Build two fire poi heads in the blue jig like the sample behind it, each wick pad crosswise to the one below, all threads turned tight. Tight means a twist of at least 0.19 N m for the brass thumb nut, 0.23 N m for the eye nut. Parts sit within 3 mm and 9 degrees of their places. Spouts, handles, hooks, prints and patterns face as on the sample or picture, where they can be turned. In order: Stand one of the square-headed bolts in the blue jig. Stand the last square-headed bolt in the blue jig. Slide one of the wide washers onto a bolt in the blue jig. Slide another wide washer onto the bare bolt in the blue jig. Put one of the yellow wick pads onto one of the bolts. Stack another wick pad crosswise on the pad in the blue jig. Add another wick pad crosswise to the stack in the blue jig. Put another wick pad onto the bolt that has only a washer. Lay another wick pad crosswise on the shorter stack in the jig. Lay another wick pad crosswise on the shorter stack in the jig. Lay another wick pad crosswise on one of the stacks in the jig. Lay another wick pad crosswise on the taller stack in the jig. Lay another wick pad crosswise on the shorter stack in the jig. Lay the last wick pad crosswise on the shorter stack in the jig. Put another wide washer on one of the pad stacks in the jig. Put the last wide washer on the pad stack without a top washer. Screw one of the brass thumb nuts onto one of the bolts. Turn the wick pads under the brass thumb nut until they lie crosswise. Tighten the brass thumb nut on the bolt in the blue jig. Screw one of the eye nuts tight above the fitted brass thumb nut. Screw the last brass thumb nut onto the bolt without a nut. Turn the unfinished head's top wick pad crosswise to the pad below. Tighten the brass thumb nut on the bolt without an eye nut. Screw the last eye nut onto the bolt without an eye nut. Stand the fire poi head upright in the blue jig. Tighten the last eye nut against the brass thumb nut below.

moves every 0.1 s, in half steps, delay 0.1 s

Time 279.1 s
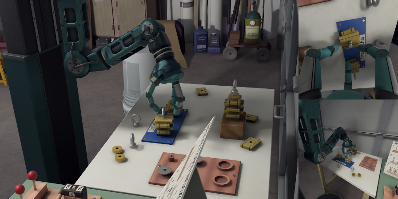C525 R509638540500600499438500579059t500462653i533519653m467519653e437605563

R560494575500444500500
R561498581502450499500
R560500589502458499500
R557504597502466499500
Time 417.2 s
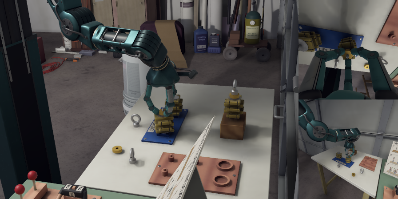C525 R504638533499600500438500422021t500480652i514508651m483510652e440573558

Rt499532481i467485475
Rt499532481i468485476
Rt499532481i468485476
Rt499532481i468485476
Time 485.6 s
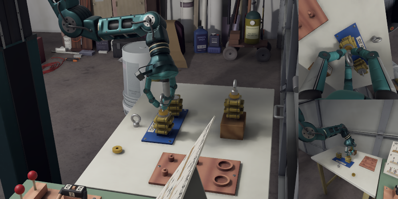C525 R503633533499600500474500597015t500486652i515508652m486508652e437575572

R500508500
hold
Ri490496496m511495495
Ri490496496m511495495
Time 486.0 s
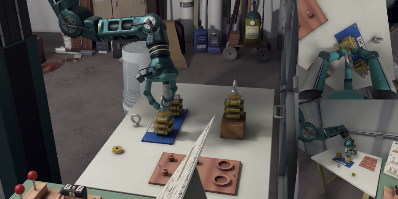C525 R503634533500600500474500597014t500486652i514508651m486508652e437574572

Ri490496496m511495495
Ri490496496m511495495
R500496500i490496496m511495495
R500490500i490496496m511495495
Ri490496495m511495494
Ri490496495m511495495
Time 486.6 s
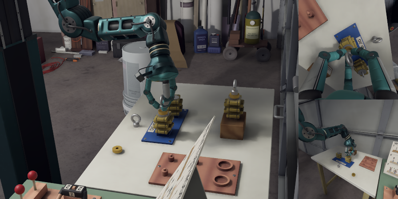C525 R503633533499600500474500597015t500486652i514508652m486508652e437575572

Ri490496495m511495495
Ri490496495m511495494
Ri490496495m511495494
R500504500i490496495m511495494
R500508500i490496495m511495494
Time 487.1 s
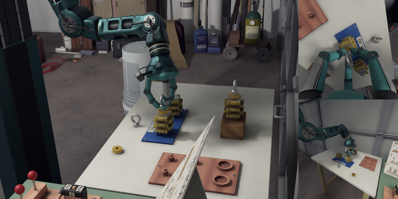C525 R503633533499600500474500597015t500486652i514508652m486508652e437575572

R500506500i490496495m511495494
Ri490497496m511495495
Ri490497496m511495495
Ri490497496m511495495
Ri490497496m511495495
Ri490497496m511495495
R497502499499516498500t500508496i488496494m513494493
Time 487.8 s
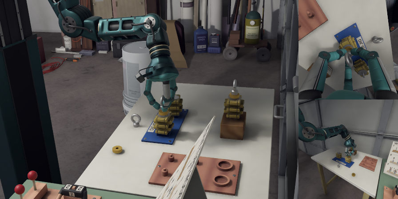C525 R503634532500600500474500597015t500486652i514508652m486508652e437574572

R497502499499542498500i487495494m514494493
R498502501500574500500i487495494m514494493
R498502501501600502500t500508496i487496494m514494493
R500502500500614500500i488496494m514494493
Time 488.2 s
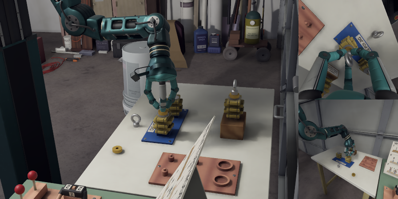C525 R503634533500600500503500600014t500487652i514508651m486508652e441573571

R500502500500620500500i487496494m514494493
R498502501500620500500i488496494m514494493
R499502503500620500500i488496495m514494493
R499502503500618500500i488496495m514494493
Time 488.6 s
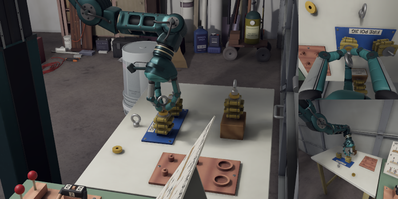C525 R503634533501600500577500564014t500487651i514508651m486508652e455563566

R499502503501618502500i488496495m514494493
R500502500501620502500i487496494m514494493
R500502500500620500500i487496494m514494493
R499502503500620500500i487496494m514494493
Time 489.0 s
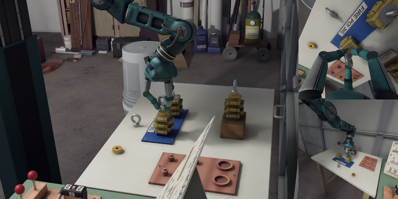C525 R503634533500600499596500471014t500487651i514508651m486508652e466547553

R499502503502620499500i487497495m514494493
R501502502501620497500i487497495m514494493
R502502499499620498500i487497494m514494493
R502502499500620500500i487497494m514494493
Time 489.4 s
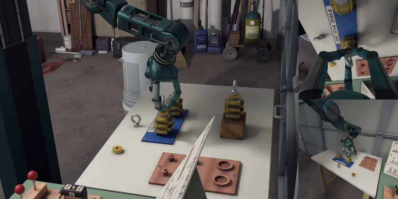C525 R503634534500600499549499413014t500487651i514508651m486508652e459553551

R502502499501620497500i487497494m514494492
R502502499501620497500i487497494m514494492
R502502499499620498500i487497494m514494493
R502502499499620498500i487497494m514494493
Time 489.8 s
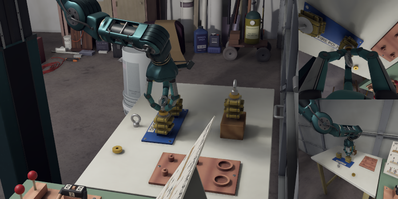C525 R504634533500600500465500406014t500487651i514508651m486508651e445566555

R499502498499620498500i487497494m514494493
R499502498499618498500i487497494m514494493
R499502498500618500500i487497494m514494493
R499502498500608500500i487497494m514494493
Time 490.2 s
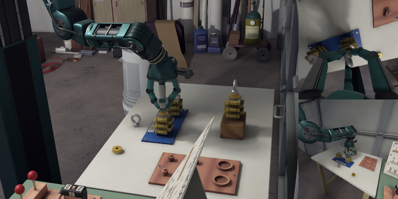C525 R504634533500600500406500466014t500487651i514508651m486508651e433574564

R500502500497590499500i487497494m514494493
R502500499497564499500i487497494m514494493
R502500499499532498500i487497495m514494493
Ri487497494m514494493
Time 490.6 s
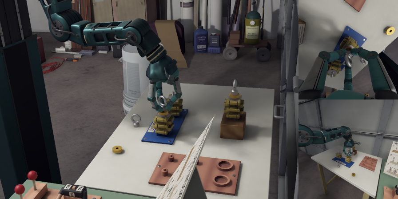C525 R504634533500600500405500530014t500487651i514508651m486508651e429577570

Ri487497494m514494493
Ri487497494m514494493
R498502501t500504498i493499497m508496496
R496502502500498500500t500501500i499500500m501500500
R496502504501494502500t500499500i501500500m499500500
